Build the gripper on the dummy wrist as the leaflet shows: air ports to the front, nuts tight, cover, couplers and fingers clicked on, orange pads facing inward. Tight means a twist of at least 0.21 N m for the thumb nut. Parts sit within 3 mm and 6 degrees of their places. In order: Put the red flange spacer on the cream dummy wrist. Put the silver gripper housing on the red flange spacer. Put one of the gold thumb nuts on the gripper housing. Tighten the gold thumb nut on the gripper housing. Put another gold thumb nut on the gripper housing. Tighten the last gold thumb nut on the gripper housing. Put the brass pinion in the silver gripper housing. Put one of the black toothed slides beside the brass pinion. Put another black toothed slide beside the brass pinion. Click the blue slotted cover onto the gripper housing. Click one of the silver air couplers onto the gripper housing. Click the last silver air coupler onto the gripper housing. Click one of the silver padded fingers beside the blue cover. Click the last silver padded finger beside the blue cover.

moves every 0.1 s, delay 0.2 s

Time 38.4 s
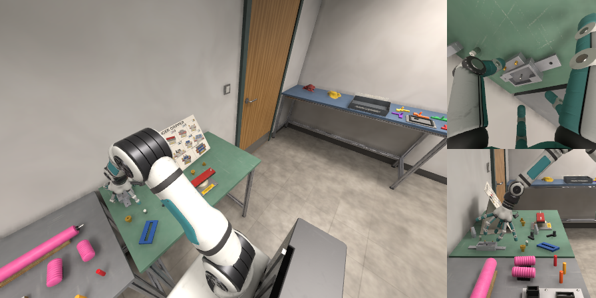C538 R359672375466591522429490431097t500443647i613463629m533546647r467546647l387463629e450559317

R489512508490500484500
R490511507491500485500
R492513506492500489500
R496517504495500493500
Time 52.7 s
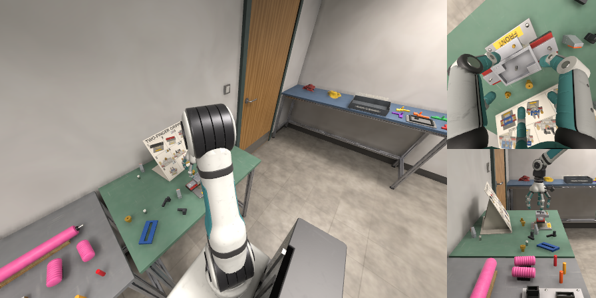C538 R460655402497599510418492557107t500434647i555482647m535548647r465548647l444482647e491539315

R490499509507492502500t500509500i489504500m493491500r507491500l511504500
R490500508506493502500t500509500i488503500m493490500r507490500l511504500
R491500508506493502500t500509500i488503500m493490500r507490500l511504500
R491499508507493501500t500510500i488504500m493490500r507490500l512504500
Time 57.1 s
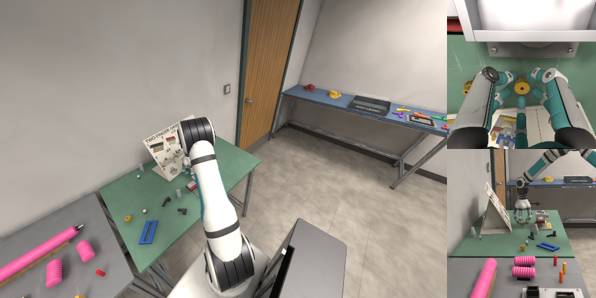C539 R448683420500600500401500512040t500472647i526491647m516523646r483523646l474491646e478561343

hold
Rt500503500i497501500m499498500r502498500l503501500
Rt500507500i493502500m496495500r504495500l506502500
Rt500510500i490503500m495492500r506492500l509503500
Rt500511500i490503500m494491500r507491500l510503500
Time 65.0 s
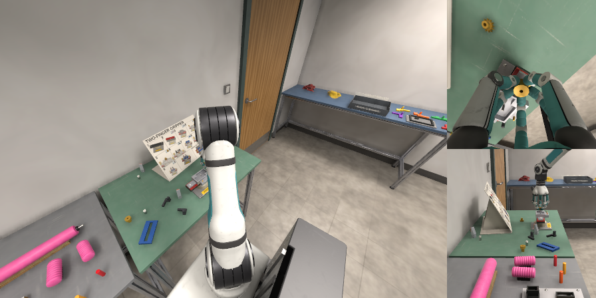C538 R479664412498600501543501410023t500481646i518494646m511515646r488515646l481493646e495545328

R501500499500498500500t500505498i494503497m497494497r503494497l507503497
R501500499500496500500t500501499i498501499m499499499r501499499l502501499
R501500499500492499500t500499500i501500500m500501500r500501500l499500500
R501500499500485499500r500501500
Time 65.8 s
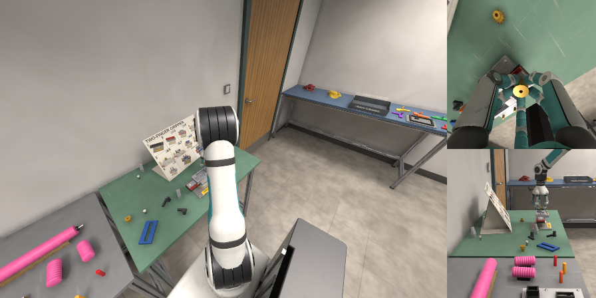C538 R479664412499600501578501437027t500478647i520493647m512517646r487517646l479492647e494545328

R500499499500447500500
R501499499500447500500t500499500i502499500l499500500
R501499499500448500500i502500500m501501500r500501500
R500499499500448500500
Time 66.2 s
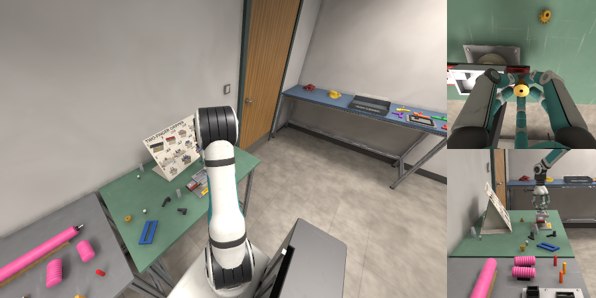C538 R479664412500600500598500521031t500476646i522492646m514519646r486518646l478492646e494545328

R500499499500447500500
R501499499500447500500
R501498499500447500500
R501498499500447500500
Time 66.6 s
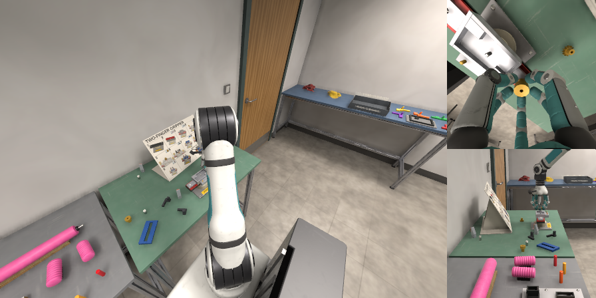C538 R479663412500600500553500585032t500476646i523493646m514519646r486519646l477492646e494545328

R500499499500447500500
R500499499500448500500
R500499499500448500500
R501499499500447501500
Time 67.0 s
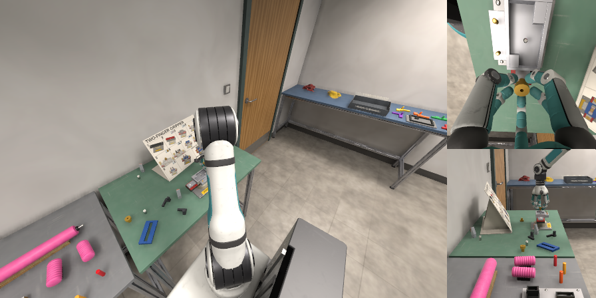C538 R479663412500600500487500599032t500476646i523493646m514519646r486519646l477492646e494545328

R501499499500447501500
R501498499500447500500
R500498499500447500500
R500499499500447500500
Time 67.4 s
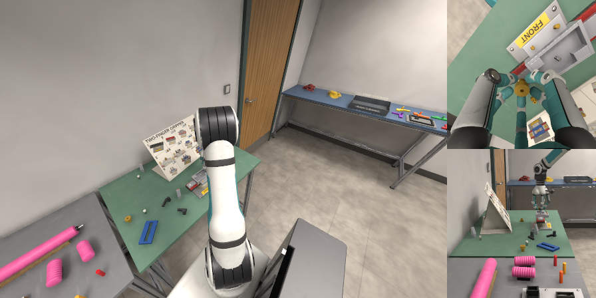C538 R479663412500600500420500560032t500476646i523493646m514519646r486519646l477492646e494545328

R501499499500448500500
R501499499500448500500
R500499499500450500500
R500499499501467500500
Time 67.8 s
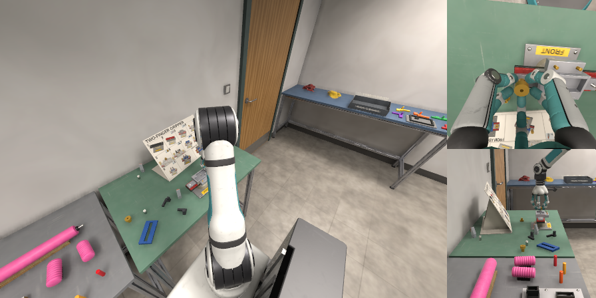C538 R479663412500600499401500486032t500476646i523493646m514519646r486519646l477492646e494545328

R501499499501487500500
Rt500499500
hold
Rt500501500i499500500r500499500l501501500
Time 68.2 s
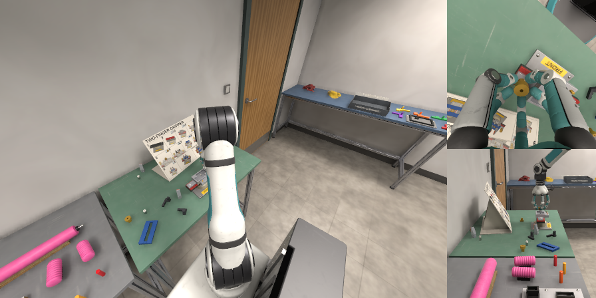C538 R479663412500600500410500457032t500475646i523493646m514519646r486519646l477492646e494545328

R500499499500502500500t500504500i496501500m498497500r503497500l504502500
R500499499500504500500
R500499499500507500500t500504500i495501500r503496500l504501500
R501499499500513500500t500504500i495502500m498497500r499500500l505501500
R501499499500528500500t500504501i500501500m497497501r499500500l500500499
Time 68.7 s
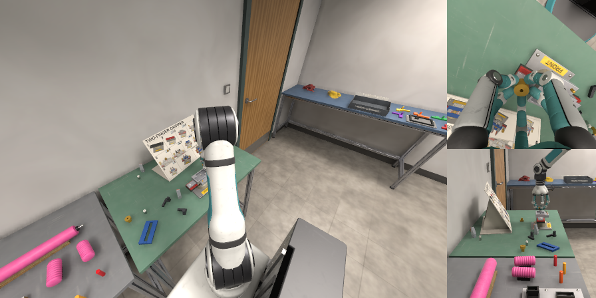C538 R479663412500600500407500462026t500479646i520493647m513517646r488517647l480494647e494545328

R501499499500543500500t500501500i498501499m499500500r501498499l502500499
R500499499500551500500t500503498i493502497m497496497r505493497l507502497
R500500499500553500500t500507496i488504494m493491494r508488494l512504495
R500499499500553500500t500509495i485505492m491489492r509486492l514505493
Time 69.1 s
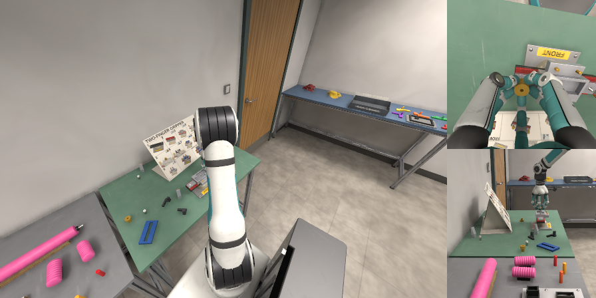C538 R479663412500600500404500528024t500481647i519493647m512516647r488517647l481494647e494545328

R501499499500553500500t500509495
R501499499501553500500
R501499499501553500500
R501499499500553500500
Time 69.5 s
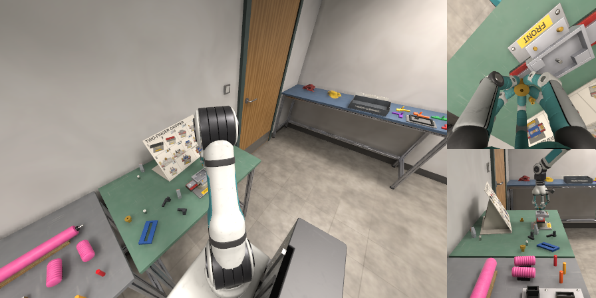C538 R479663412500600500444500583023t500481646i518493647m512515646r489516647l482494646e494545328

R501499500500553501500
R501499500500553500500
R501498499500553500500
R501499499500552500500
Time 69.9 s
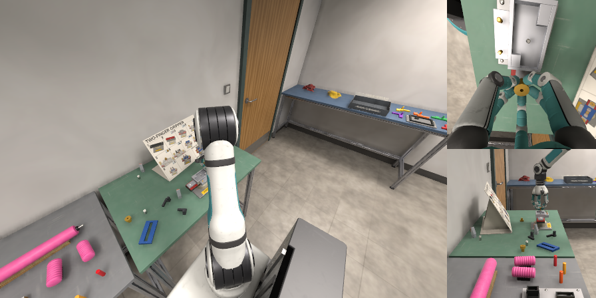C538 R479663412500600500520500598023t500481646i518493647m512515646r489516647l482494646e494545328

R501499499501552500500
R501498499501553500500
R501498499500553500500
R501499499500553500500
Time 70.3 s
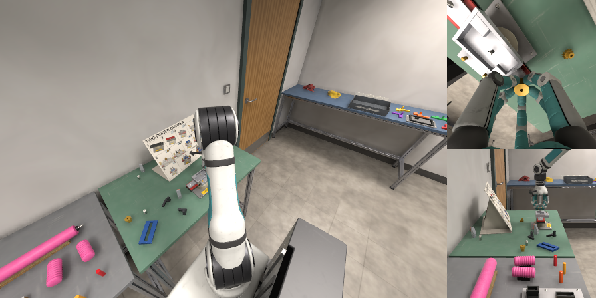C538 R479663412500600500584500555023t500481646i518493647m512515646r489516647l482494646e494545328

R501498499500553500500
R501498499500553500500
R501499499500553500500
R501498499500553500500
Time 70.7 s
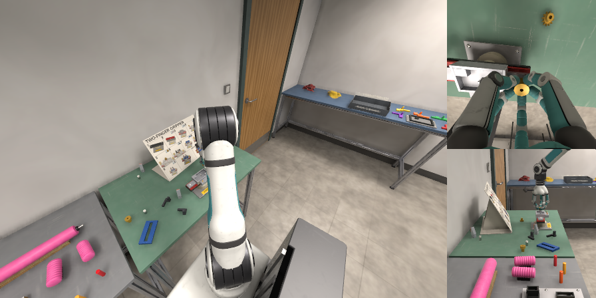C539 R479663412500600500598500478023t500481646i518493647m512515646r489516647l482494646e494545328

R501498499500553499500
R501498499500551499500
R501498499500535500500
R501498499500514500500
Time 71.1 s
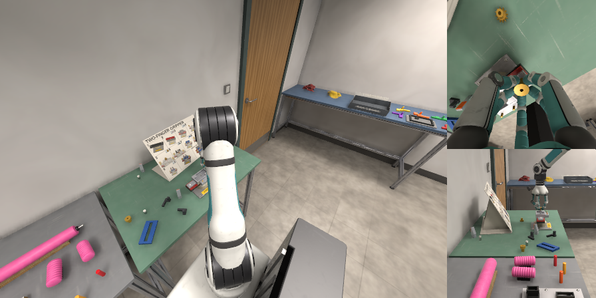C539 R479663412500600500554499416023t500481646i518493647m512515646r489516647l482494646e494545328

hold
hold
R501498499501498500500t500506497i491504495m495495496r505493496l508503496
R501498499501496500500t500501499i498501499m499499499r501499499l501501499
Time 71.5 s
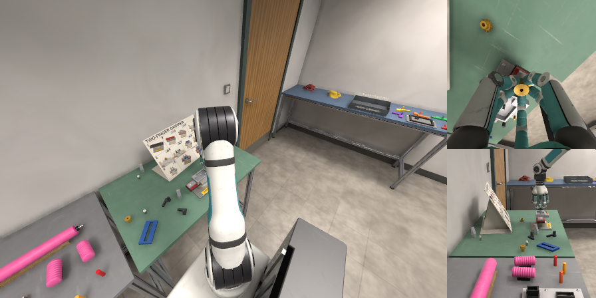C539 R479663412500600499543499410023t500481646i518493647m512515646r489516647l482494647e494545328

R501498499500492500500t500499500i501500500m501500500r500501500l499500500
R501499499500485500500m501500500
R501499499500470500500t500499500i501499500m501500500r500501500
R501499498500456500500m501501500l499501500
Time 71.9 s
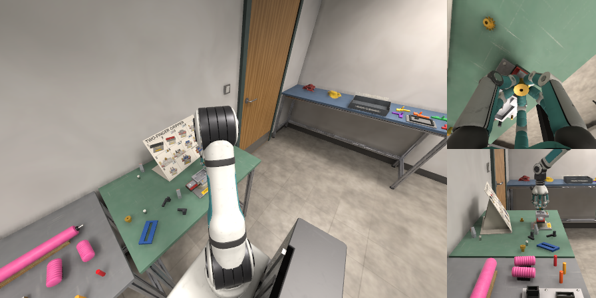C539 R479663412500600500554500416026t500479647i520493647m512517646r488518647l480493647e494545328

R500499499500449500500t500497500i503499500m502503500r498502500l497500500
R500499499500447500500m501502500l497500499
R501499499500447500500
R501499499500447500500i502500500
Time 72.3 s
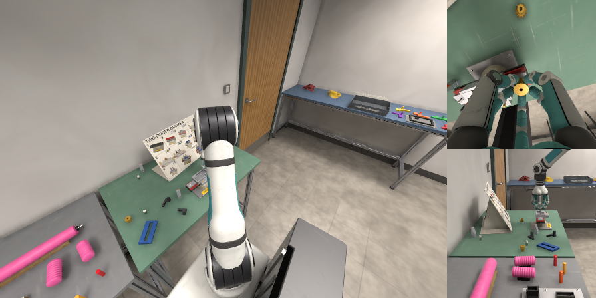C538 R479663412500600500596500472030t500477647i521492647m514518646r487519647l478493647e494545328

R501499499500447500500m500501500
R500499499500447500500
R500499499500448500500t500499500
R500499499500448500500
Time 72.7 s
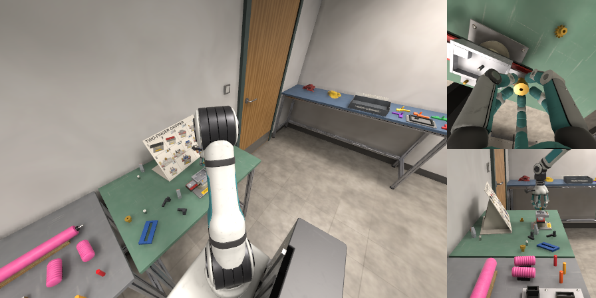C538 R479663412500600500587500549032t500476647i523492647m514519646r486520647l477493646e494545328

R501499499500447500500
R501499499500447500500
R501499499500447500500
R500499499500447500500
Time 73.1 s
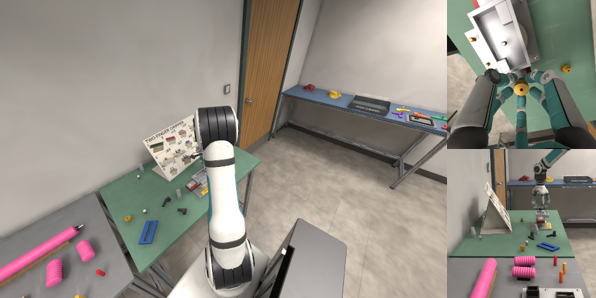C538 R479663412500600500526500596033t500475647i523492647m514519646r486520647l477493646e494545328

R500499499500448500500
R500499499500448500500
R501499499500447500500
R501499499500447500500
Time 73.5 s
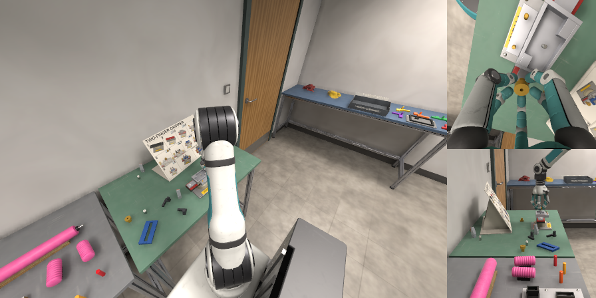C538 R479663412500600500450500587033t500475647i523492647m514519646r486520647l477493646e494545328

R501499499500447500500
R500499499500447500500
R500499499500448500500
R500499499500448500500
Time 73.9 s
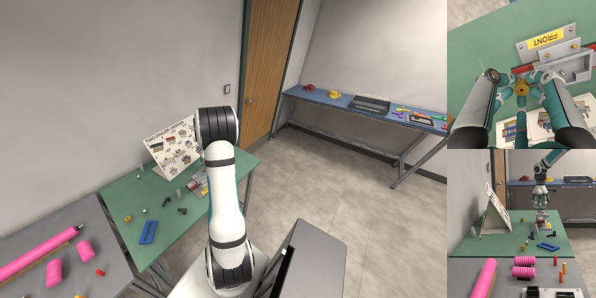C538 R479663412500600500403500525033t500475647i523492647m514519646r486520647l477493646e494545328

R501499499500450500500
R501499499500467500500
R501499499500487500500
hold
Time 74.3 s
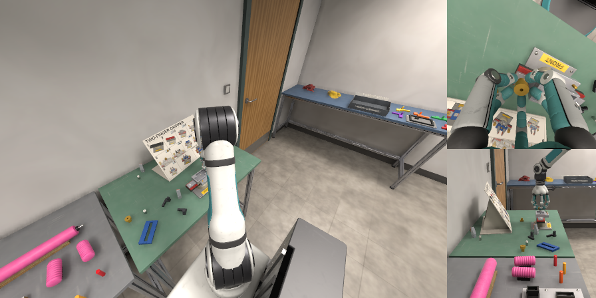C538 R479663412500600500409500459033t500475647i523492647m514519646r486520647l477493646e494545328

hold
R500499499500502500500t500501500i498501499r501498499l501500500
R500499499500504500500t500505500i494502499m498497500r503495499l504501500
R501499499500508500500i495502500r503495500
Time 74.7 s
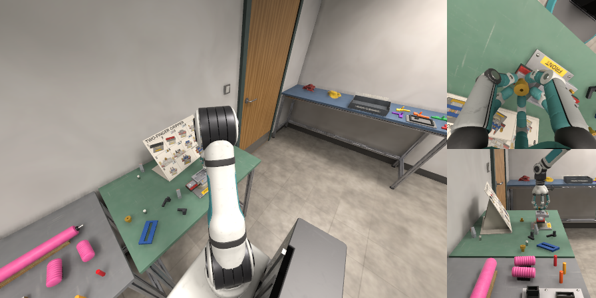C538 R479663412500600500409500458032t500475647i523492647m514519646r486519647l477493646e494545328

R501499499500515500500t500505500i496501500m498497500r503496500l504501500
R501499499500530500500t500505500i496501500m498497500r500500499l504501500
R500500499500544500500t500502499i498501499m499499499r502497498l501500499
R500500499500551500500t500505497i493503496m496495497r505492496l506502497
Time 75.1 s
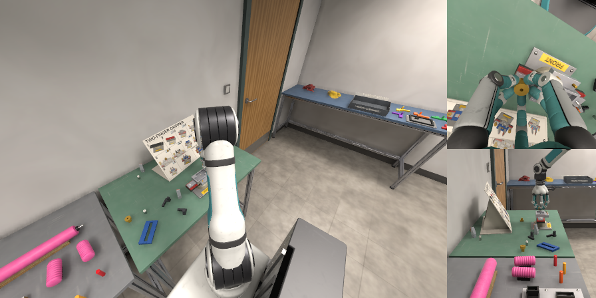C538 R479663412500600499401500483025t500480647i519493647m513517647r488517647l480494647e494545328

R500500499500553500500t500508495i488505493m492491494r508487494l511503494
R501499499500553499500t500510495i486506492m491490493r509486492l513504493
R501499499500553499500r508487492l513503493
R501499499500553500500
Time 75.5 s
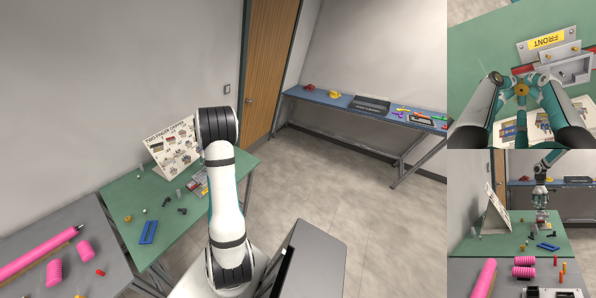C538 R479663412500600500418500557023t500481646i518494646m512516646r489516647l481495646e494545328

R501499499500553500500
R501499499500553500500
R501499499500553500500
R501499499501553500500
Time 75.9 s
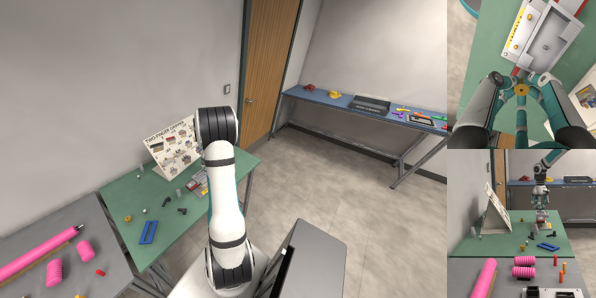C538 R479663412500600500483500599023t500481646i518494646m512516646r489516647l481494646e494545328

R501499499500552500500
R501499499500552500500
R501499499500553500500
R501499499500553500500
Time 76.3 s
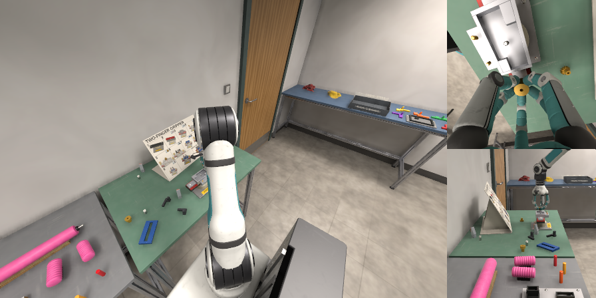C538 R479663412500600500558500581022t500481646i518494646m512515646r489516647l482494646e494545328

R501499499500553500500
R501499499500553500500
R501499499500553500500
R501499499500553500500
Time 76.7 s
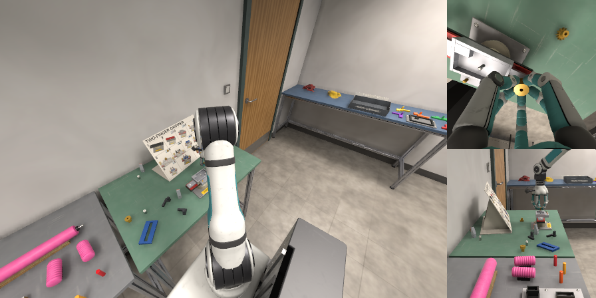C538 R479663412500600500599500515022t500481646i518494646m512515646r489516647l482494646e494545328

R501499499500553499500
R501499499500553499500i487506493m491492494r508488493l512502494
R501499499500553500500
R501499499501550500500
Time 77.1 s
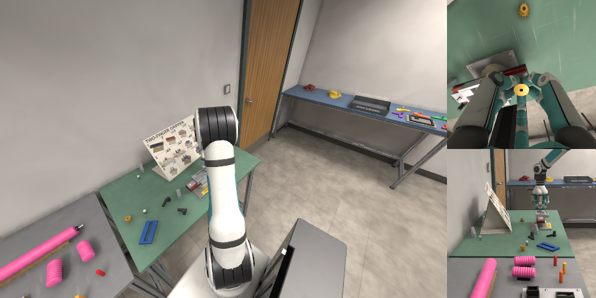C538 R479663412500600500580500440022t500481646i518494646m512516645r489515647l481494646e494545328

R501499499500533500500
hold
R501499499500502500500
hold
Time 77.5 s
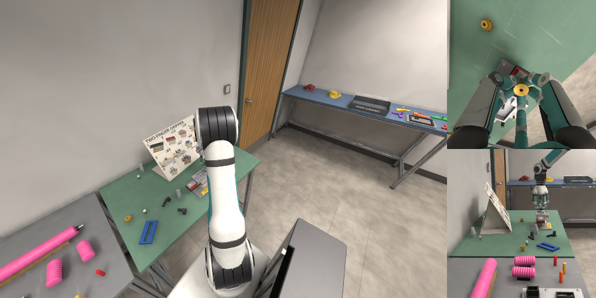C538 R479663412500600500542500409023t500481646i517494646m511516645r488515647l481494646e494545328

Rt500508496i490505495m494493496r508491494l510502495
R500499499500498500500t500503498i496502498m498497498r503496498l504501498
R500499499500496500500t500499500i501500500m500501500r500501500l499500500
R501499498500493500500
R501499498500487500500t500499500m500501500r500501500
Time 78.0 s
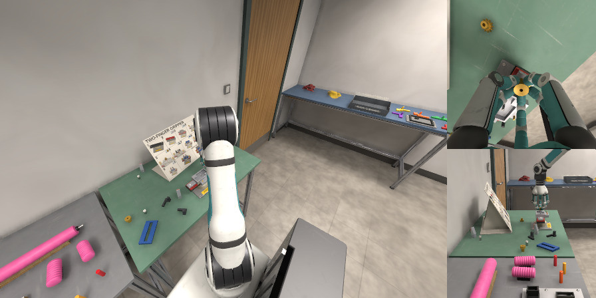C538 R479663412500600500545500411025t500480647i518494647m512517646r487516647l480493646e494545328

R500500499500472500500i501500500m501501500r500501500l499500500
R500500499500457500500t500498500i502499500m502502500r499502500l498499500
R501499499500449500500t500497500i503498500r498502500l497499500
R501499499500447500500t500498500m501500500
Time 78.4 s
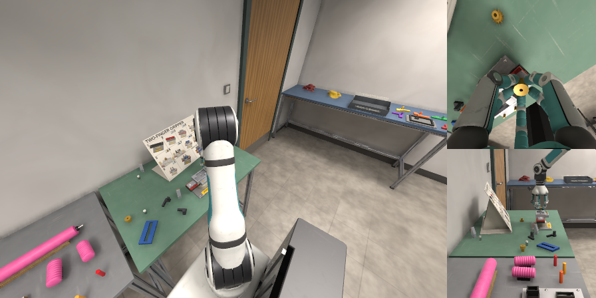C538 R479663412500600500576500435028t500478647i520494647m512518646r487517647l479493646e494545328

R500499499500447501500t500499500m501500500r499502500l499500500
R500499499500447501500
R501499499501448500500t500499500i501500500m501501501r500501499
R501499499501448500500
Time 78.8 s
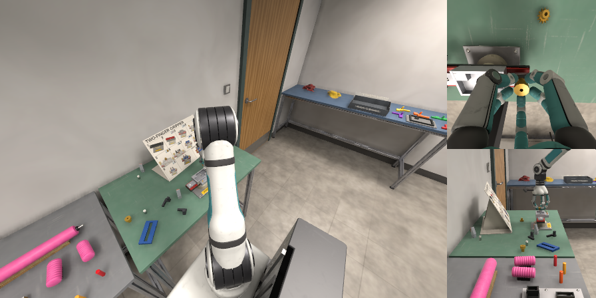C538 R479663412500600500600500509032t500476647i522493647m514518646r485520647l477492646e494545328

R500499499500447500500
R501499499500447500500
R501499499500447500500
R501498499500447500500
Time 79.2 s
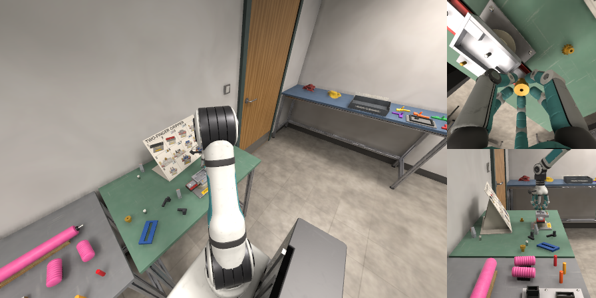C538 R479663412500600500563500577033t500475647i523493647m514519647r485520646l477492646e494545328

R500498500500448500500
R500499500500448500500
R500500499500447500500
R501499499500447500500
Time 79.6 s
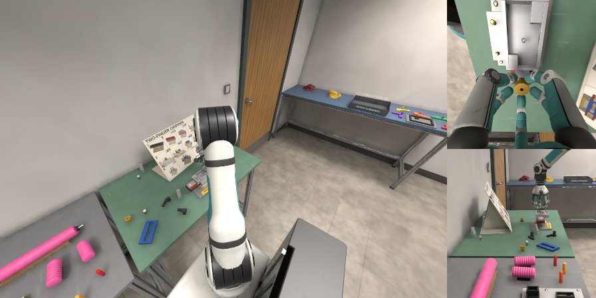C538 R479663412500600500490500599033t500475647i523493647m514519647r485520646l477492646e494545328

R501499499500447500500
R501499499500447500500
R500499499500448500500
R500499499500448500500
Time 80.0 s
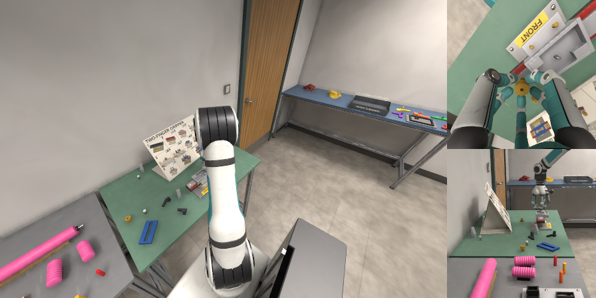C538 R479663412500600500416500554033t500475647i523493647m514519647r485520646l477492646e494545328

R500499499500447500500
R501499499500447500500
R501499499500449500500
R501499498500465500500
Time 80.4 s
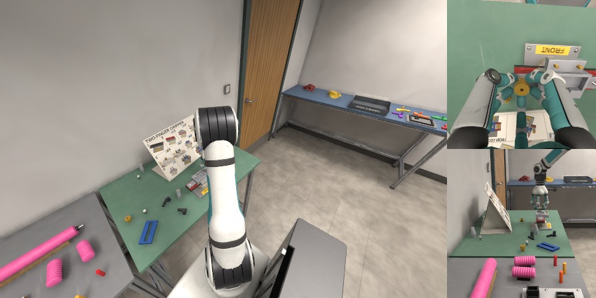C538 R479663412500600500401500488033t500475647i523493647m514519647r485520646l477492646e494545328

R500499498500486500500
R500499499
hold
Rt500502500i499500500m499499500
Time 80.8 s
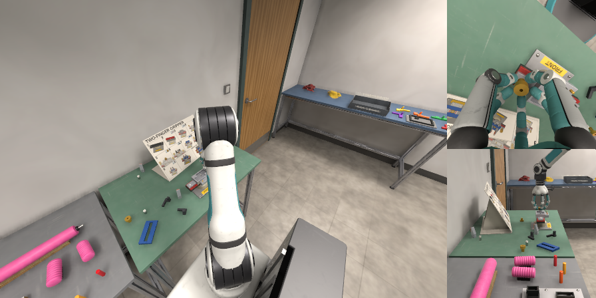C538 R479663412500600500409500458033t500475647i523493647m514519647r485520646l477492646e494545328

R501499499500501500500t500505500i495501500m497496500r502497500l504501500
R501499499500503500500t500506500i495502500r503497500l504502500
R501499499501507500500t500506500i495502500m497496500r503497500l504502500
R500499499501512500500i496502500m499499500r503496500l505502500
R500499499500526500500t500502499i498501499m498498499r500499500l501500500
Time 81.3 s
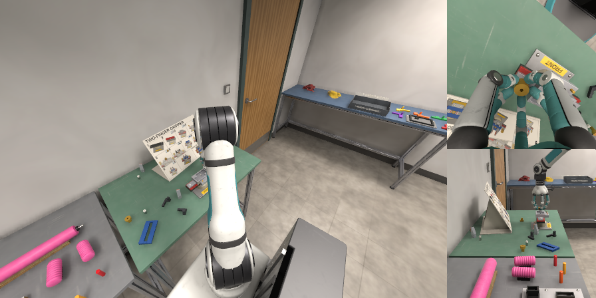C538 R479663412500600500408500461026t500480647i519494647m513517647r487518646l480493647e494545328

R500500499500542500500t500505497i494502496m495494496r503495497l506501497
R500500499500551500500t500509495i489504493m492490493r506491494l511503494
R500499499500553500500t500511494i486505492m490487492r508488493l514504492
R501499500500553500500
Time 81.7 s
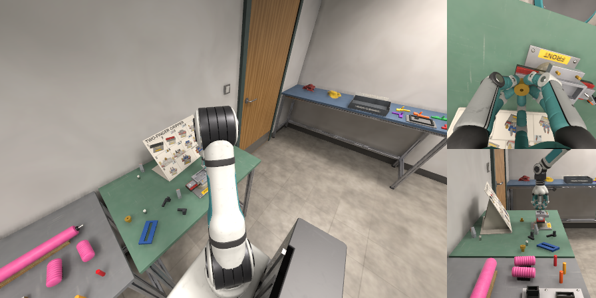C538 R479663412500600500400500507024t500481647i518494647m512516647r488517646l481494647e494545328

R501499500500553500500r507490494
R501499500500553500500
R501499500500553500500
R501499500500553500500
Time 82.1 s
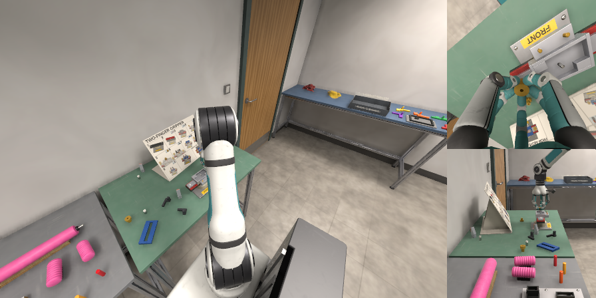C538 R479663412500600500435500576023t500482647i518494646m512516647r489516646l481494646e494545328

R501499500501552500500
R501499500501552500500
R501499500500553500500
R501499500500553500500
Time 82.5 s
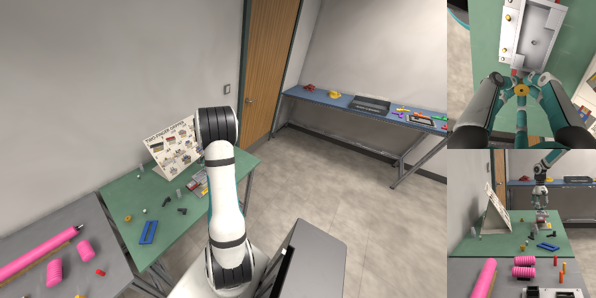C538 R479663412500600500508500600023t500482647i518493646m512515647r489516646l481494646e494545328

R501499500500553500500i487507493m489489492r506489494l513503493
R502499500500553500500
R502499499500553500500
R502499499500553500500
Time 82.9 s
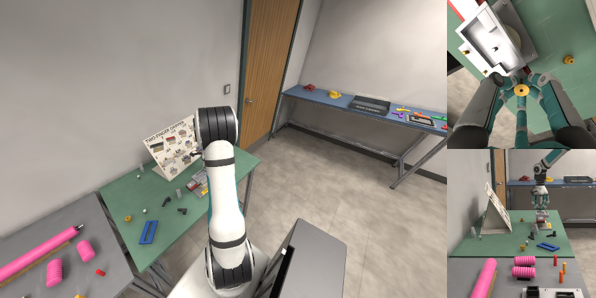C538 R479663412500600500577500564022t500482647i517494646m512516647r488516646l481494646e494545328

R502499499500553500500
R502499499500553500500
R501499499500553499500i488505493m491489493
R501499499500553499500
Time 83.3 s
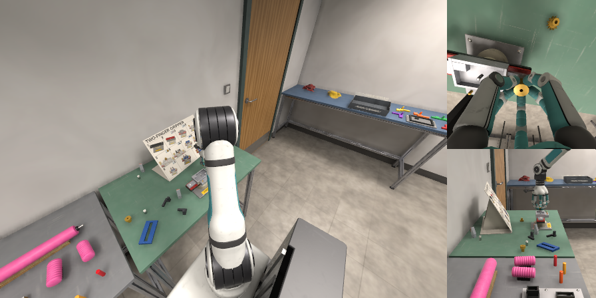C539 R479663412499600500599500489022t500482647i517494646m511516647r488516646l481494646e494545328

R501499498500552500500
R501499498500552500500
R501499498500537500500
R501499498500516500500r508490494
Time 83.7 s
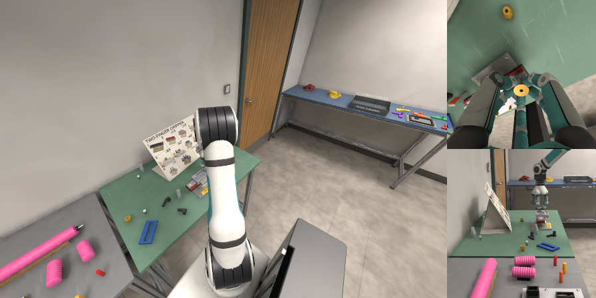C539 R479663412500600500563500422023t500482647i517494646m511516647r488516646l481493646e494545328

Rt500509496i490505495m493490494r507492495l512504494
Rt500510495i488505494m492489493r508491494l513504493
Rt500509496i489504495m493490494l512504494
R501499499500498500500t500504498i495502497m496495497r503496497l506502497
